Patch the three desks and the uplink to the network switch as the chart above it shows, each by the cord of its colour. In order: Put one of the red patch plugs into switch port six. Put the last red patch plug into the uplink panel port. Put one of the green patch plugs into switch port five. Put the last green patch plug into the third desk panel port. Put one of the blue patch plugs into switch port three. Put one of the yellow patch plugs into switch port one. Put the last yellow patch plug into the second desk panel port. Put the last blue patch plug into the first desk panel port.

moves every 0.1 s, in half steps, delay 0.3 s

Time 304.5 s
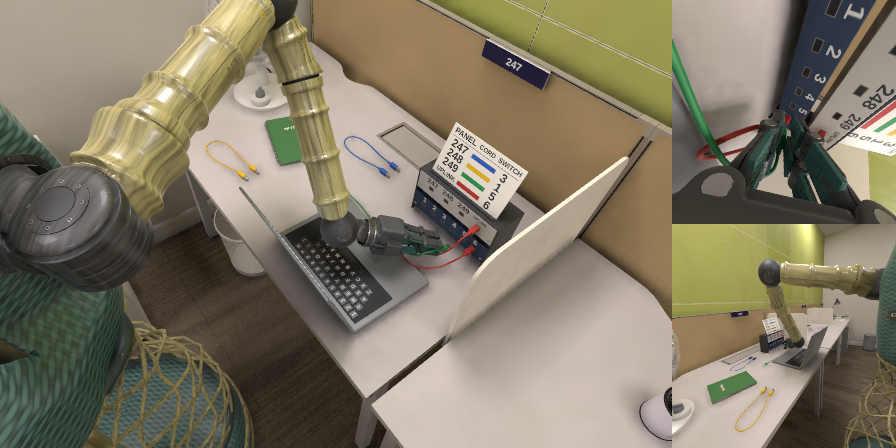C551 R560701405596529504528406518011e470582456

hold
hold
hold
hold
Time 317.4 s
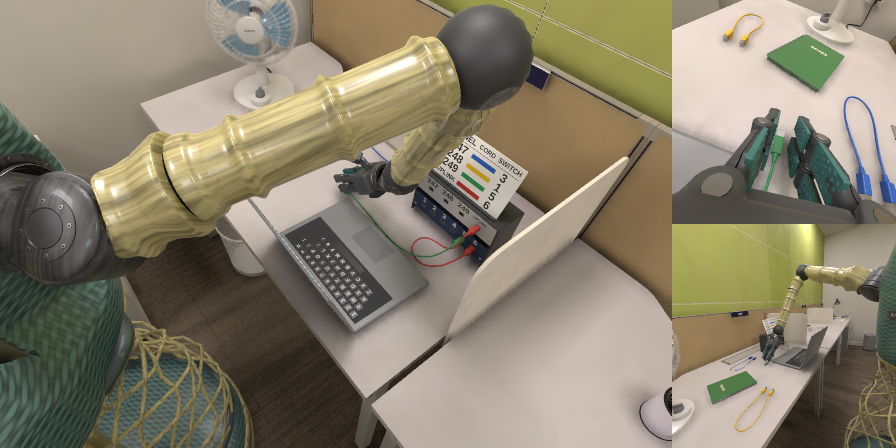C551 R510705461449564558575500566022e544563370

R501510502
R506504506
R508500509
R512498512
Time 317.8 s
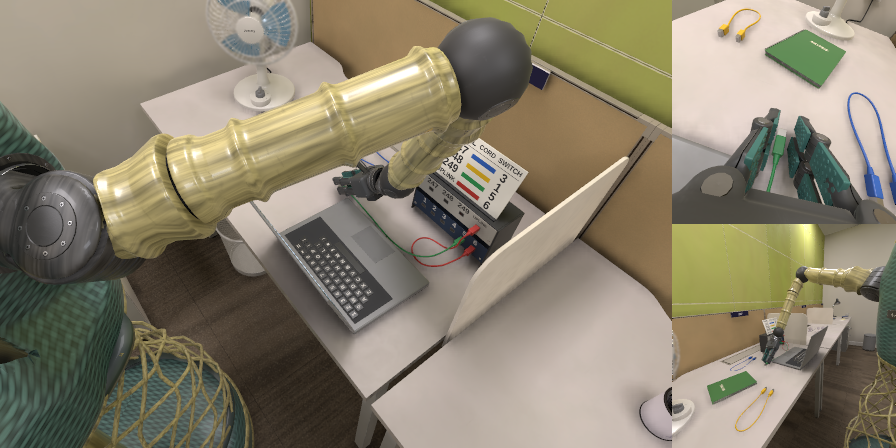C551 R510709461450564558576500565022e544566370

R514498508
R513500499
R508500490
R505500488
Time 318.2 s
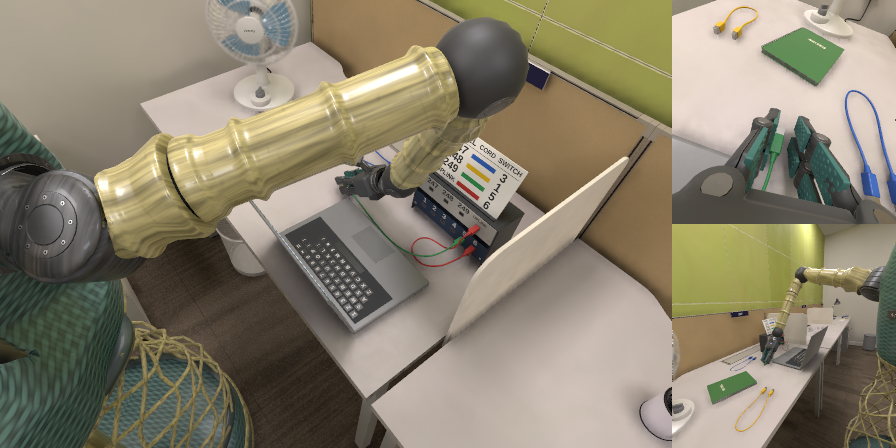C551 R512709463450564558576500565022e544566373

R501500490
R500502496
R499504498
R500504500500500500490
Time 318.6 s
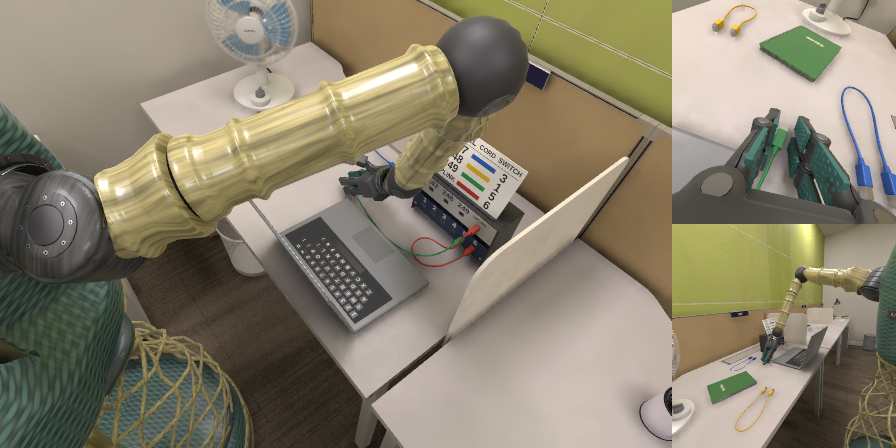C551 R514709462450564558576500565022e544566372

R500504500500500500490
R500504500499500498490
R499504498499500498493
R499504498500500500493
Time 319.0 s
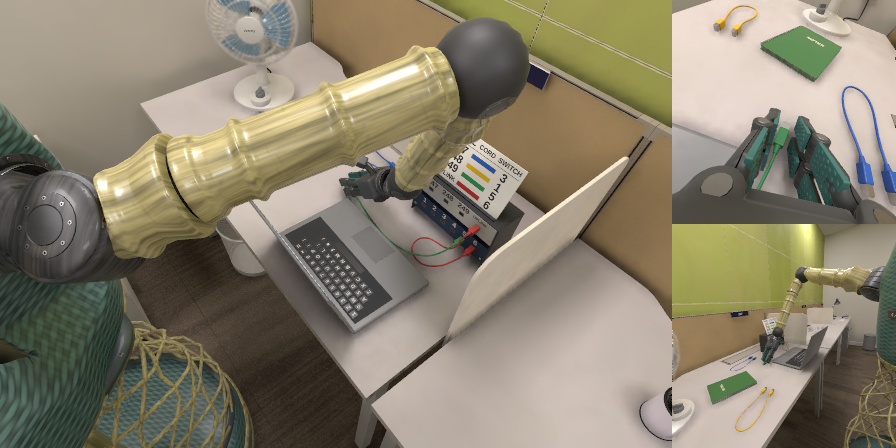C551 R514709462450564558576500565017e544566371

R500504500500500500493
hold
hold
R502474496495502503500
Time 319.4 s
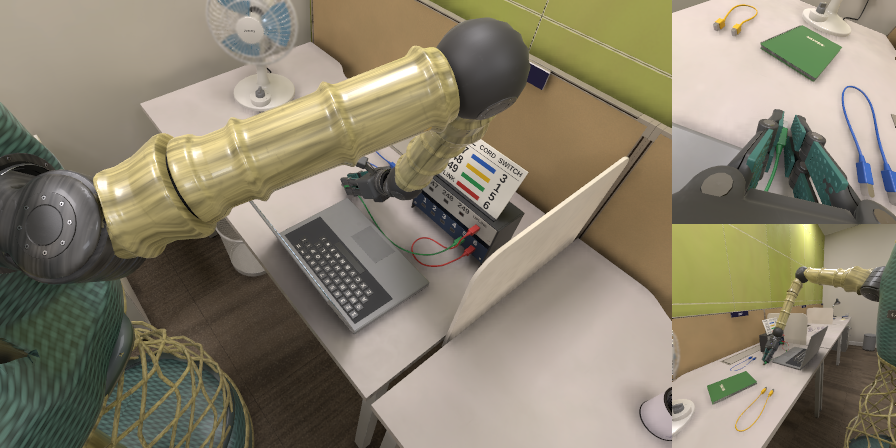C551 R514709461450564558576500565013e544566371

R509442492491506508500
R515410491483514515500
R522392482473522521500e438378530
R530382475464530526500e418364542
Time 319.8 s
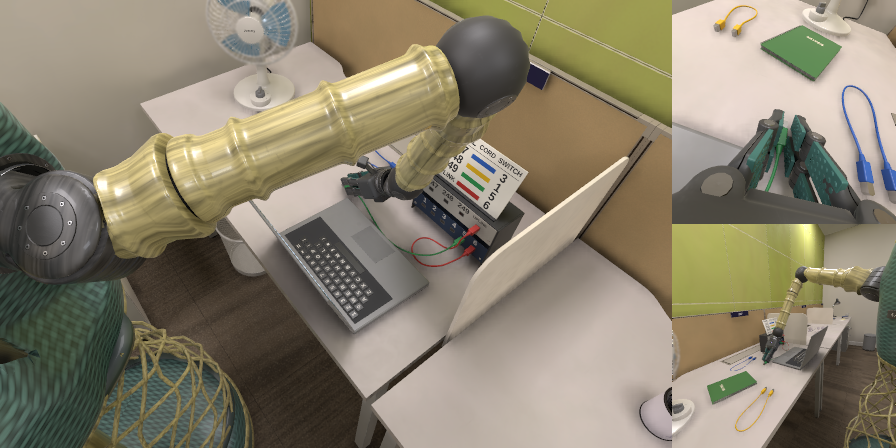C551 R515706461449564558577503564013e542560372

R538380470458536527500e401366549
R542384466454544525500e394374549
R548394460455550522500
R551406453456556517500
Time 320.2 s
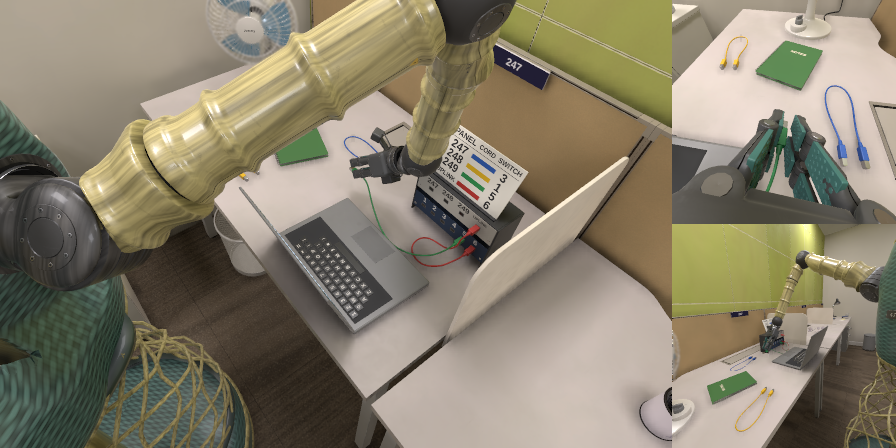C551 R520687457449567554584524549013e531540376

R549418450458558508500
R544430446464562498500
R543444439468564489500
R542464433474562480500
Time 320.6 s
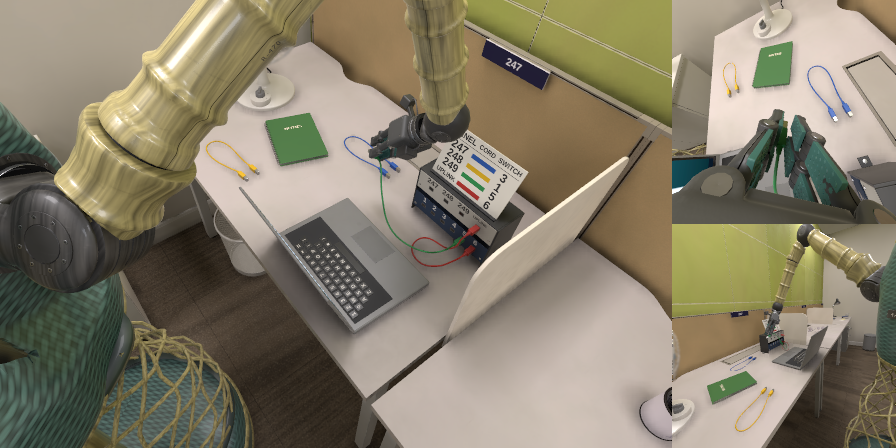C551 R530664448456576548588547505013e509515385

R541482432480558475500e424458506
R536498435487552470500e457466479
R528506441493544469500e490470452
R518510452496530474500e512480446
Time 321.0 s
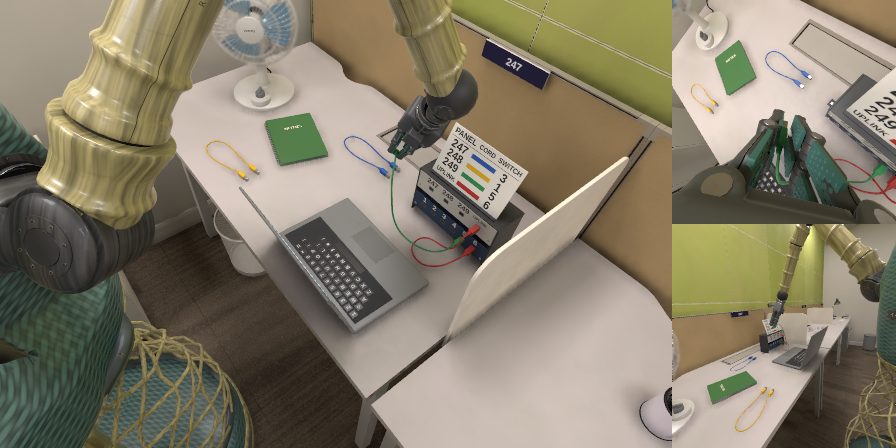C551 R541652433488589543580535451013e484499390

R512514465498520480500e514492464
R507516473500514484500e497502507
R504518475501512483500e470514567
R505520474502512480500e445534623
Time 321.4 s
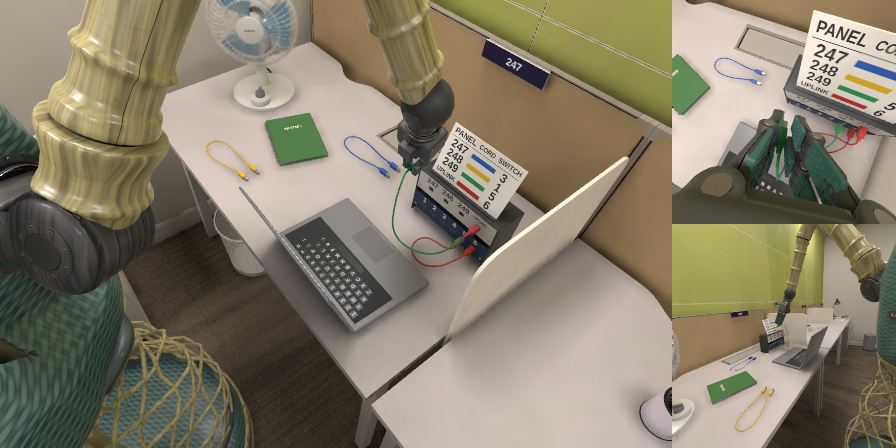C551 R546653423515591540569519430013e483495382

R508526470505512476500e440560654
R511532468508510474500e454580653
R516540465512510470500e479600641
R517548462514508469500
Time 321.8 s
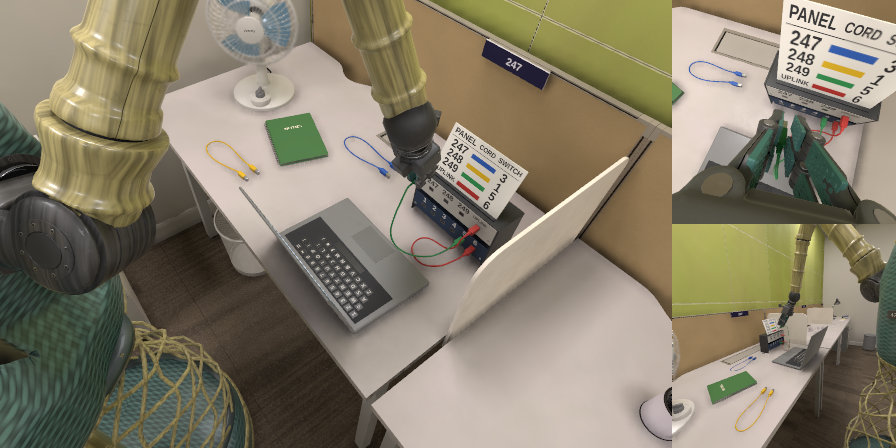C551 R548657417530588538564512424013e479498394

R520554463516506467500
R525562469516504467500
R530570473517504469500
R534564482513502476500e571616530
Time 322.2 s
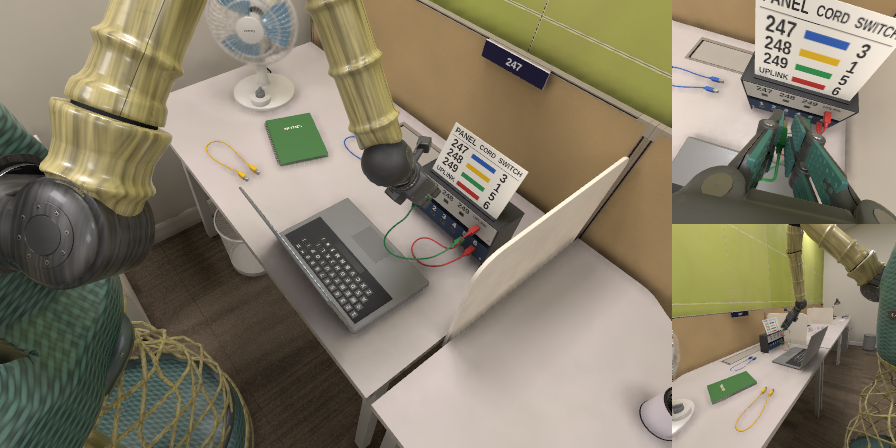C551 R551666408552574543560504420013e476524428

R528550493510500485500e556580508
R514526496
hold
hold
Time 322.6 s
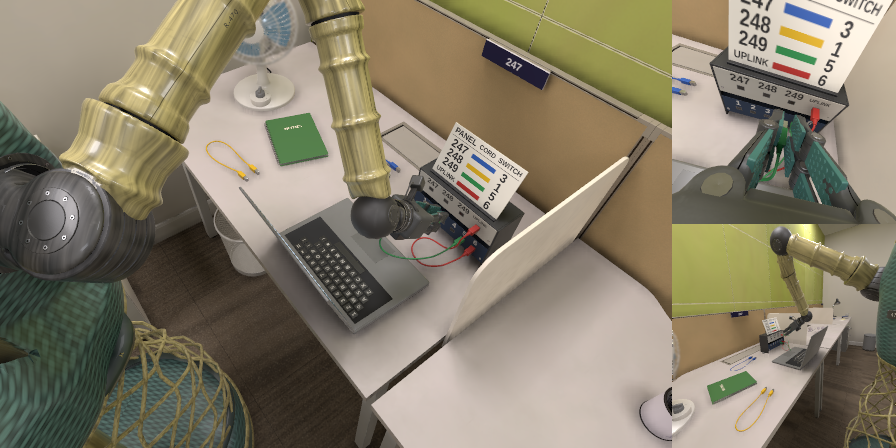C551 R557678404565559547559500419013e487545436

R498500501
hold
hold
hold
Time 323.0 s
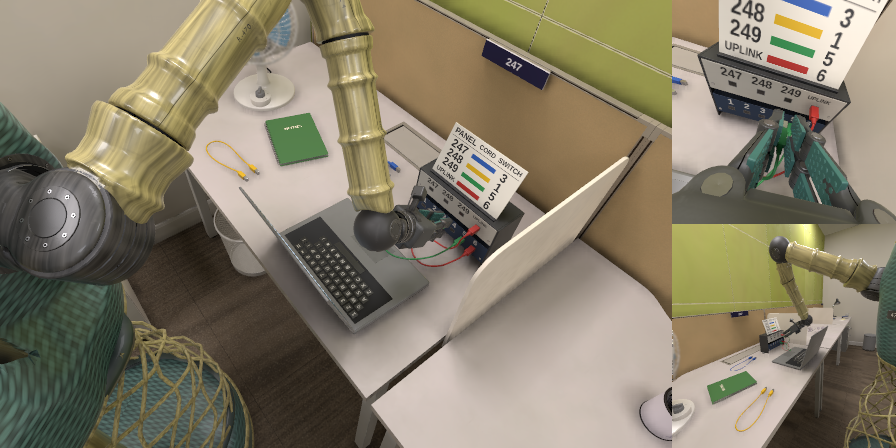C551 R559682404567556549559500419013e490550436

R498498501
hold
hold
hold
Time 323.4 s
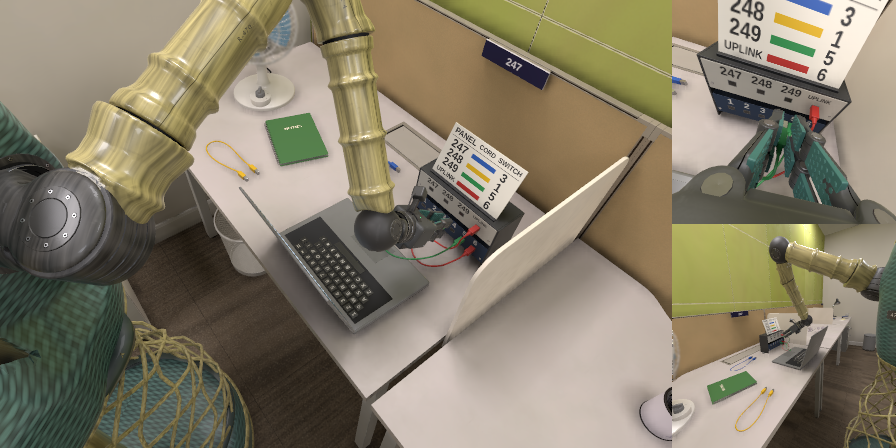C551 R559682404567556549559500419013e490550436

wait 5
R510500508
R519500517499504498500
R530502524
R532502527501504497500e498498501
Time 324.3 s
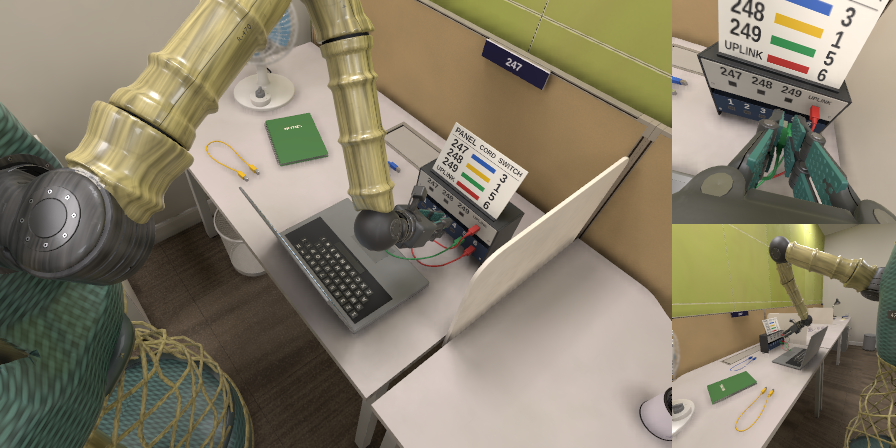C551 R560682404567556549559500419013e490550436

R528500523502504499500e501496497
R521498516e498496501
R516498511e498498504
R512500509
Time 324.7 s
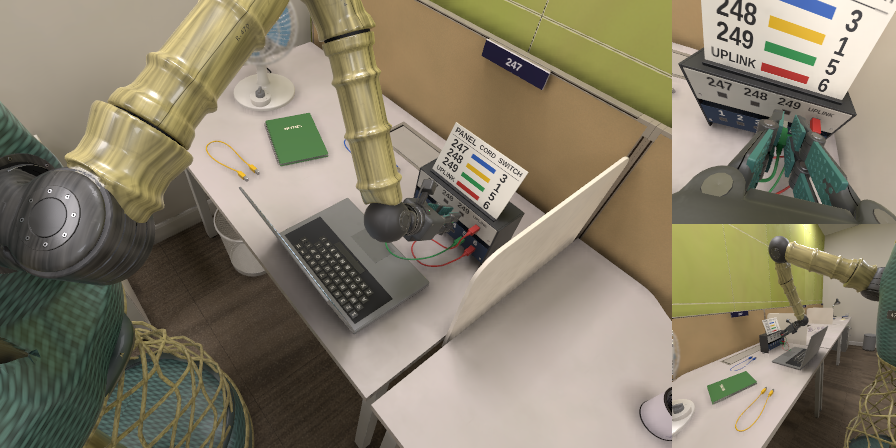C551 R567683409569556547556500417013e489550436

R509500507
R506498506
R503498505
hold
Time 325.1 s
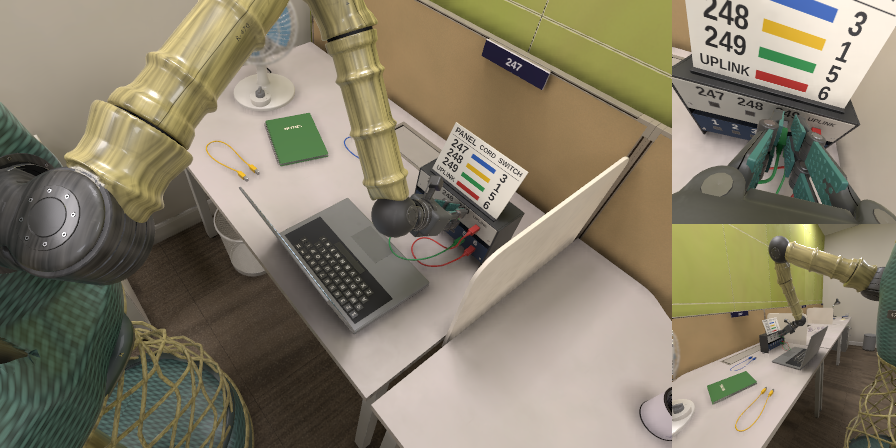C551 R570683411569556547556500417013e489550436

hold
R505498504501500497500
R506498506502500496500
R505500504507500489500e509518504
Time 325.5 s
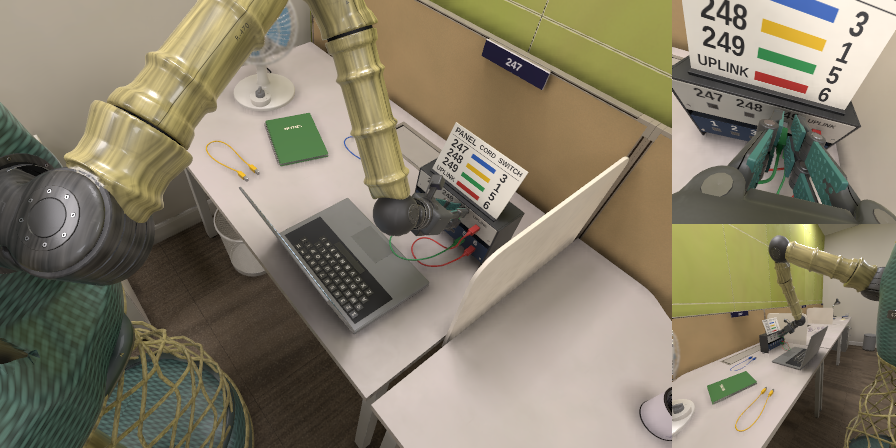C551 R570683412569556546556500417013e489550437

R501500502511500484500
R501500502514500480500
R501500502514500480500
R501498502511500484500
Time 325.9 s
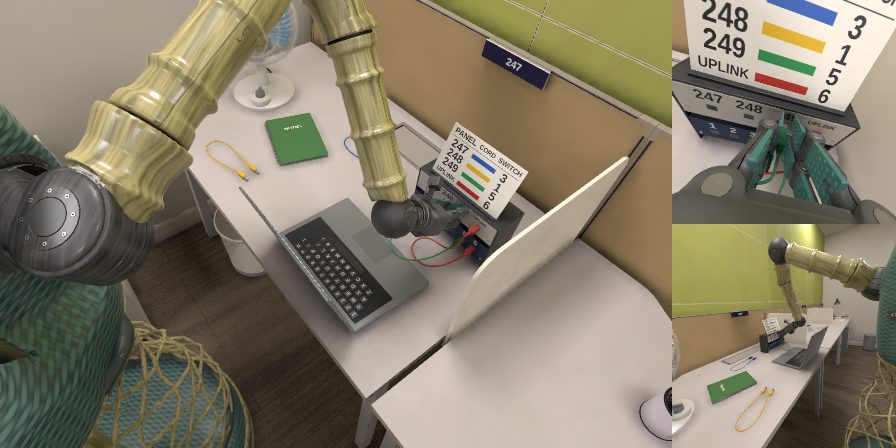C551 R570683412571551548556499417013e489551437

R501498502507500489500
R504498502502500496500
R507498503500500500500
R511498507
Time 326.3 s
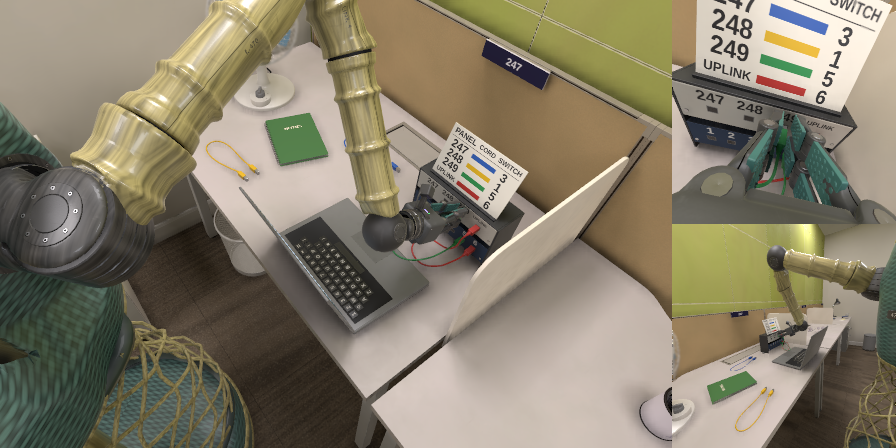C551 R570683412577539551556499417013e492560439

R515498510
R520500514
R521500516e507502496
R521500516
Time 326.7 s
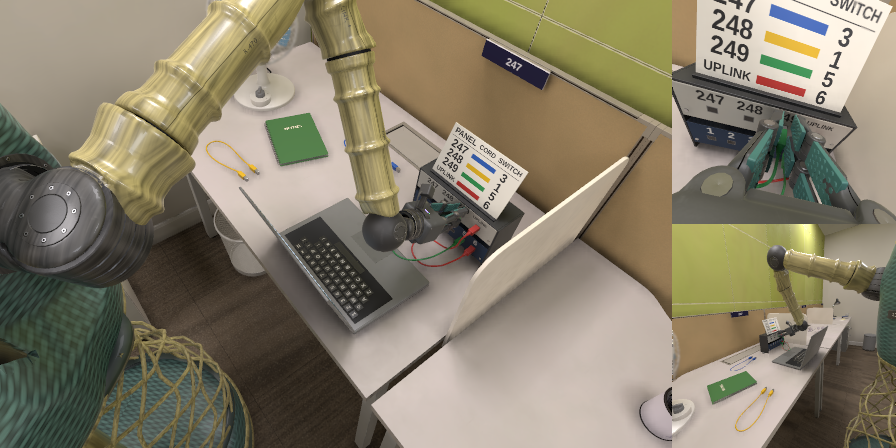C551 R570683412576540551556499417013e492559439

hold
hold
R511502507
R508500505
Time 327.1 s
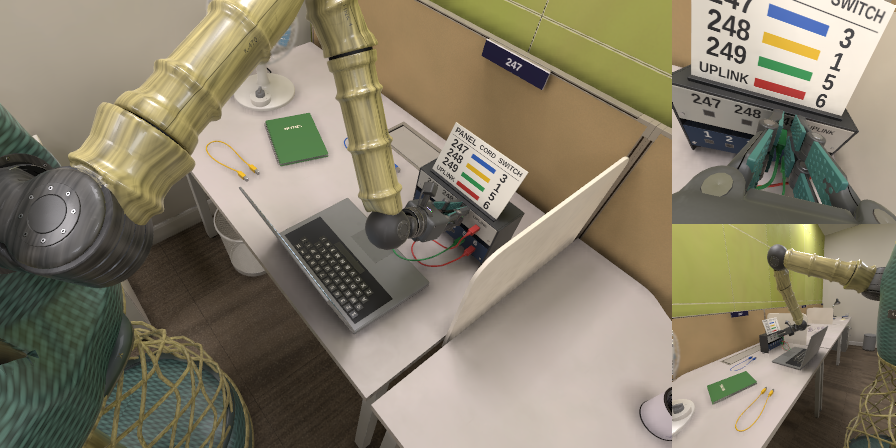C551 R571683413576541551556499417013e492559439

R501500502502500499500
R497500499
R496500498500500500500
hold
hold
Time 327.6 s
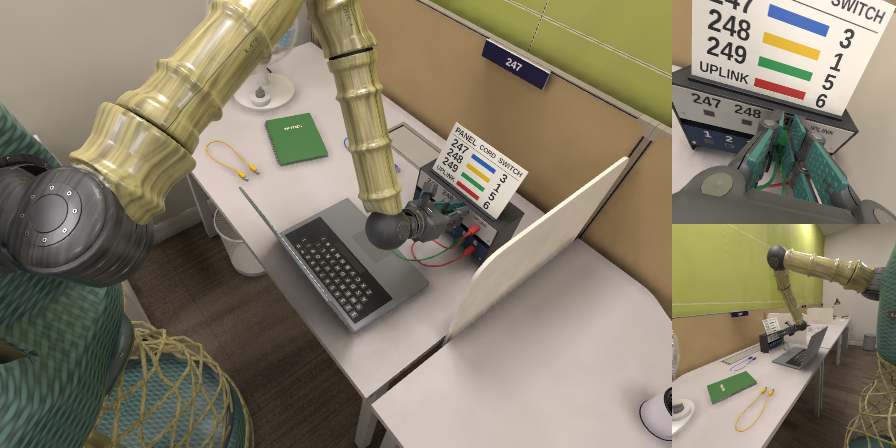C551 R571683413576540551556499417013e492559439

R498498501500500500500
hold
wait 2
R499498498500500500510
R499498498500500500509
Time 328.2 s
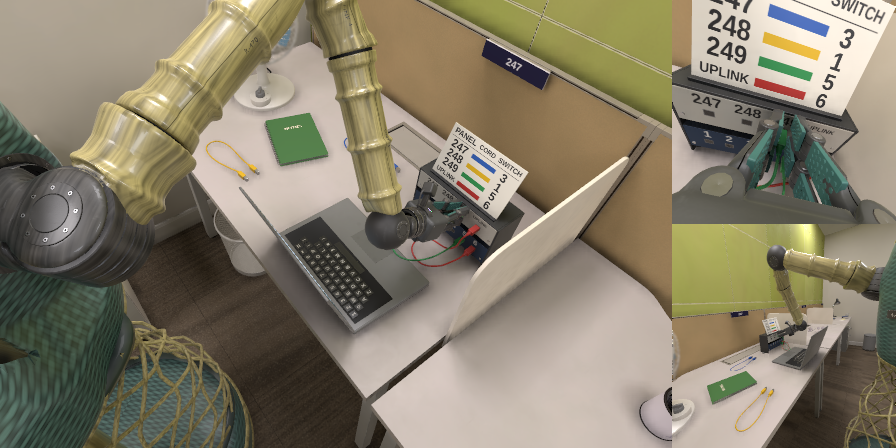C551 R571683413576540550556499417013e491559439

hold
hold
hold
hold
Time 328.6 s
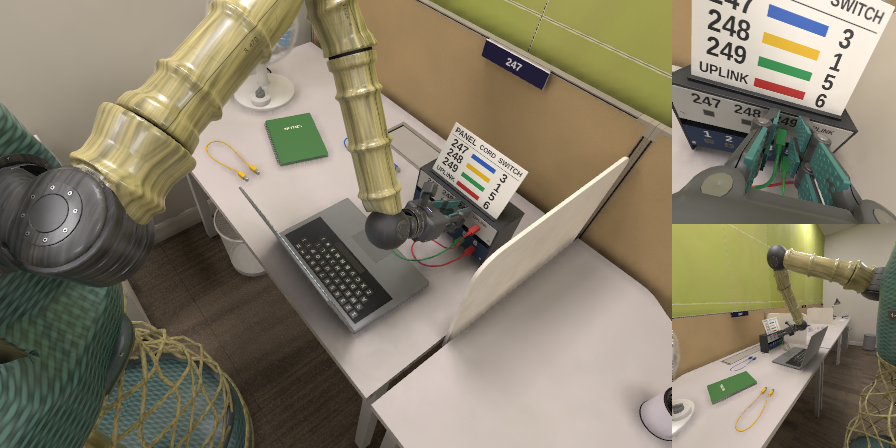C551 R571683413576540550556499417022e491559439

hold
hold
R498498501
hold
R497498499
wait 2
R486490492
R471480482
R462466479505502501500
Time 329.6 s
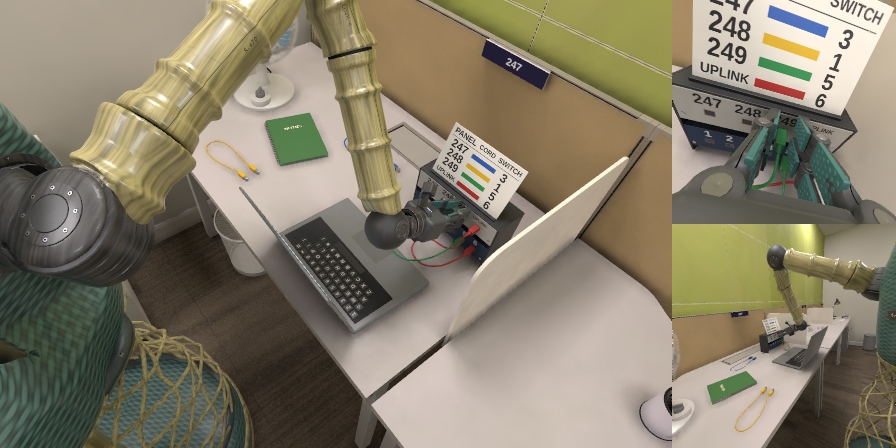C551 R571683413576540550555499417022e491559439

R457454479511504503500e496452481
R460442487522510506500e504432463
R464434498535516507500e508420451
R471432510548520511500e519414435
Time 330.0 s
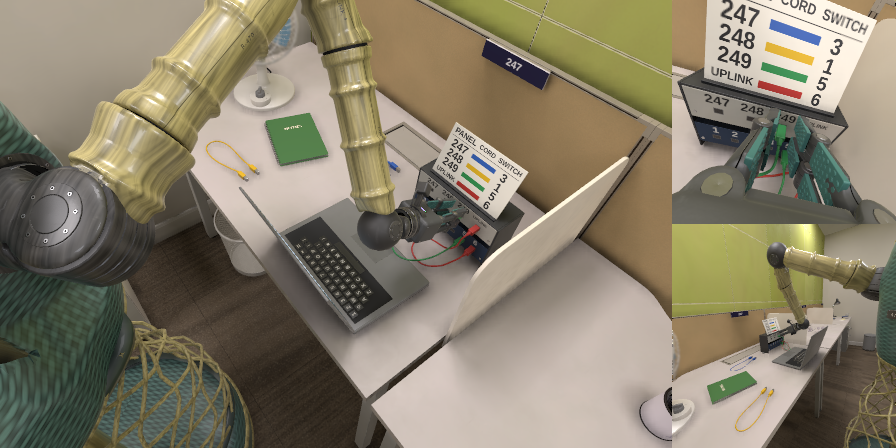C551 R566679410576540551555500417022e490555439

R478434518558524515500e531414419
R483438522565524515500e543422407
R485440525568524516500e545434403
R487444529568522516500e547446400
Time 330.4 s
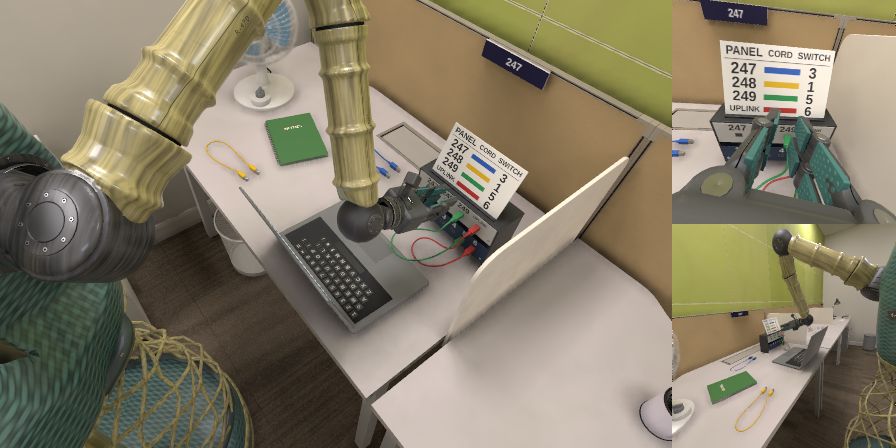C551 R558665409580532551545524414022e491539429

R485446530568520516503e552458399
R486450527569518515503e556474402
R487452529568516513514e559488404
R488456530568514513500e561502408
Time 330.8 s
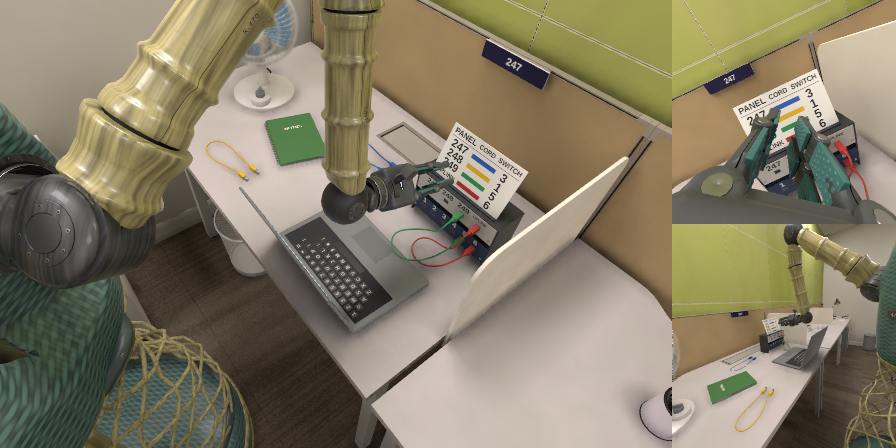C551 R554651415587516547522572434022e503522403

R489458532570512512500e563512414
R488460530570510512500e563528418
R488464530570510512500e564540424
R490468529572510511500e564554436
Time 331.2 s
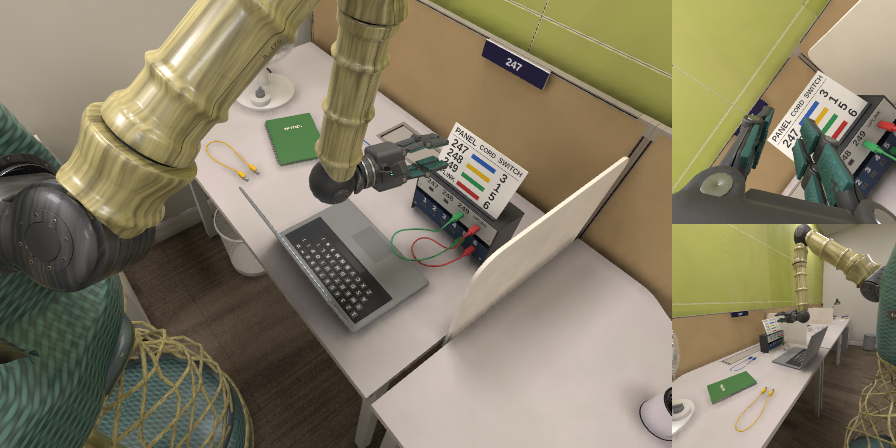C551 R552642421591505541508595471037e512520387

R491472531571508509500e562564444
R491478531568506509500e557570455
R490480529567506507500e546566475
R490484527560504504500e503520533
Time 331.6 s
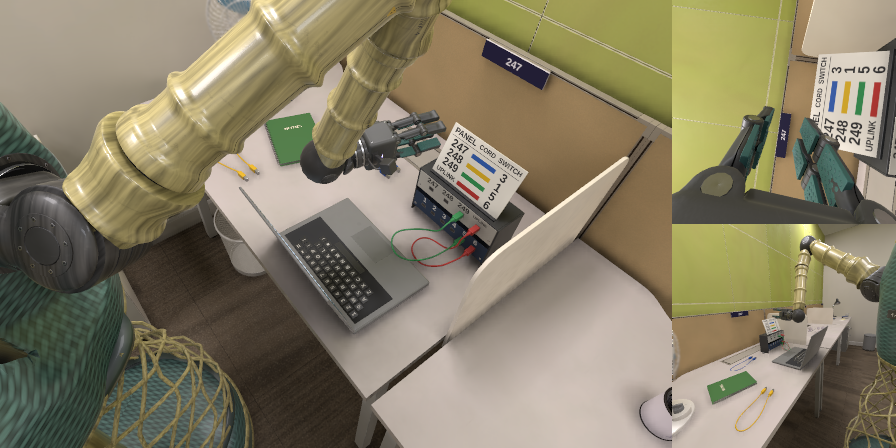C551 R549633428595493531498596530037e529531367

R491488524553504503500e455470589
R489488528553504503500e430450614
R482486529560504504500e425458609
R483488531567504502500e431472599
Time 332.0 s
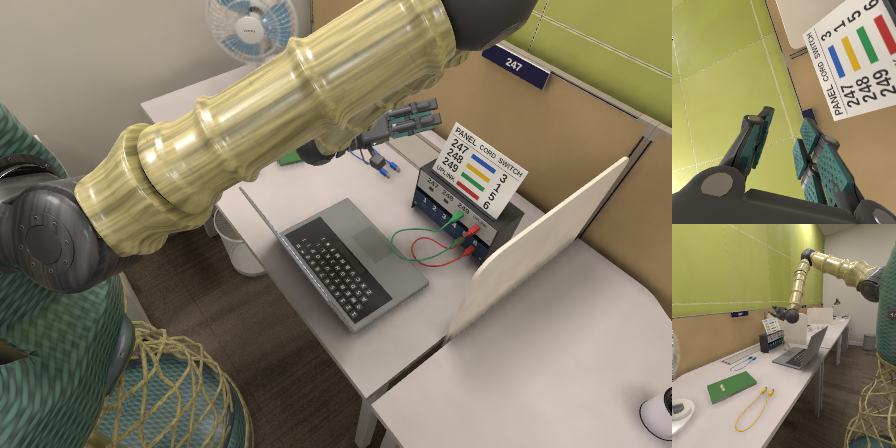C551 R548630433597486522495574567037e534538367

R491496531569504503500e441484584
R495502531572506504500e449494575
R491502531571506502500e456500563
R486502532572504499500e464506556
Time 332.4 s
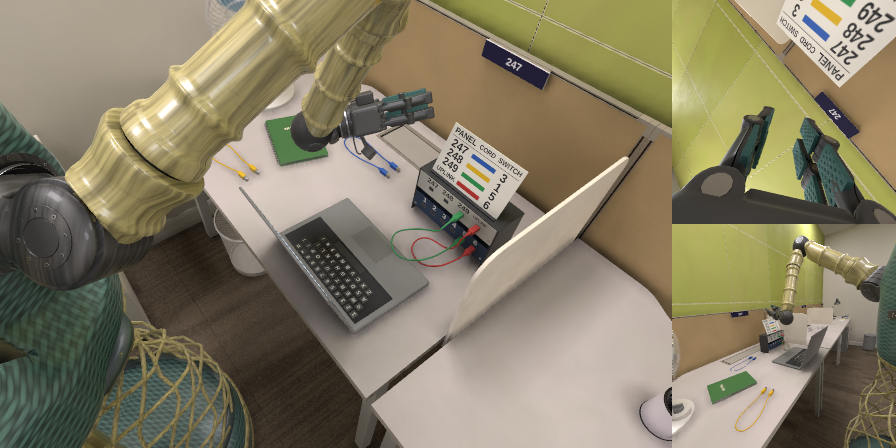C551 R545627439597481512496539592037e519530389

R486506532573504498500e470512551
R491512531572506497500e474514546
R493518532572506497500e476518542
R492518533571506495500e468514547
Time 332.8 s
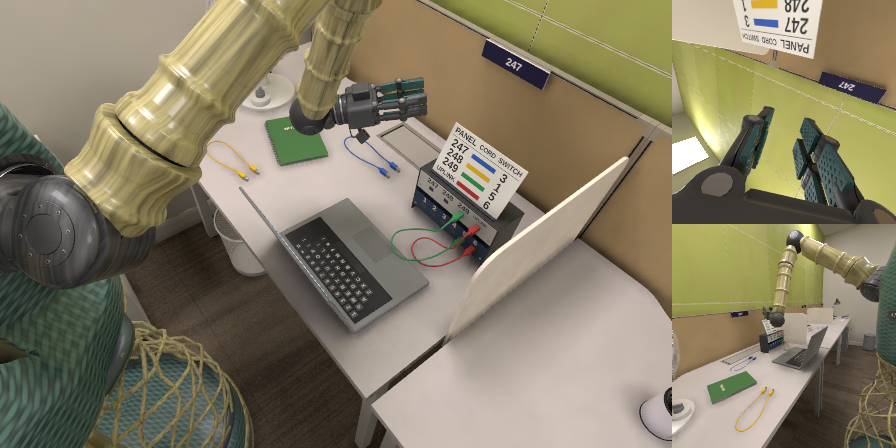C551 R544628446598479497500486599037e510530404

R489520532572508492500e455512557
R488524530571508490500e442508563
R489530532571508490500e435508562
R491530528564508490500e437510558
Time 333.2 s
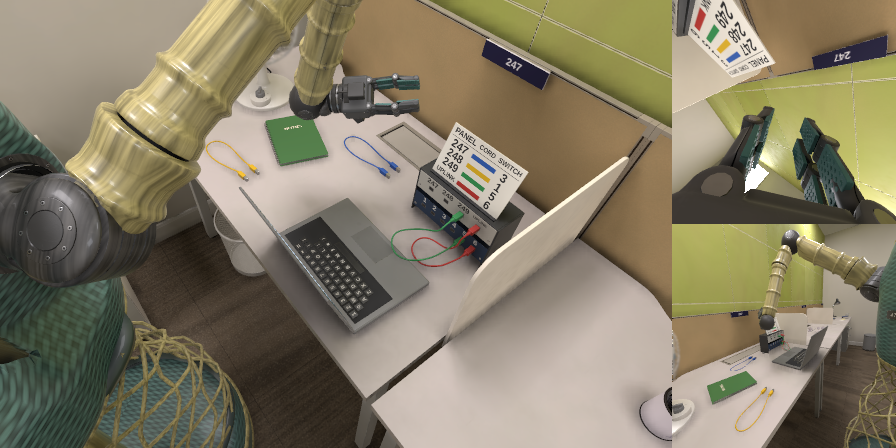C551 R542631453597482482503437577037e503533414

R493524523549508489500e447510548
R494520517537508492500e456508535
R496518516535506496500e461506528
R496520516536506495500e461506528
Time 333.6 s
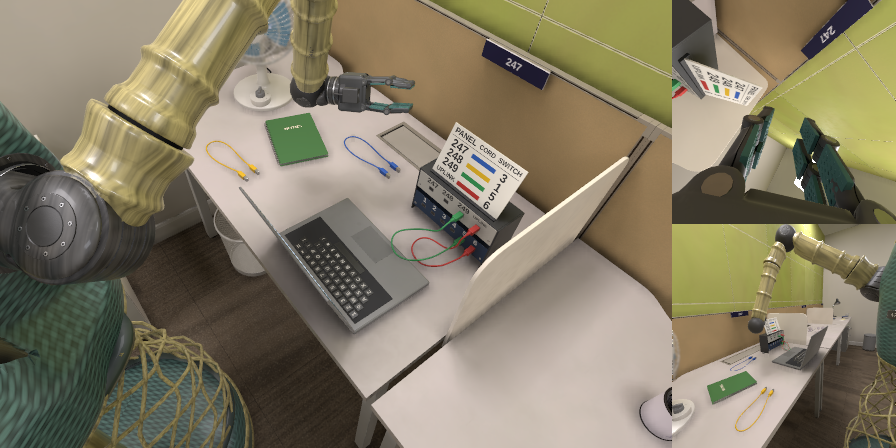C551 R540638460593488466499405532037e488536430

R493520516534508491500e458512532
R493522516532508491500e455516534
R496522516533506492500e468512524
R495524515535506493500e492516514
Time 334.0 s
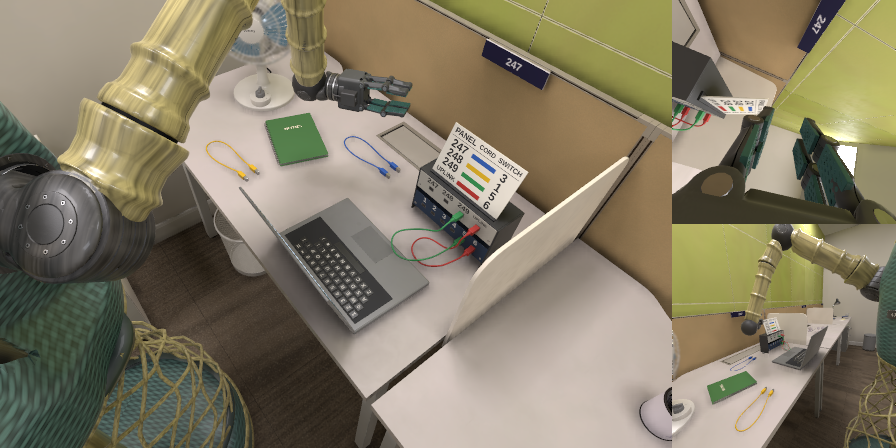C551 R539642463591492459496401509037e481538435

R495524515534510491500
R498526515532512491500
R496528516533510492500
R495526515532508491500
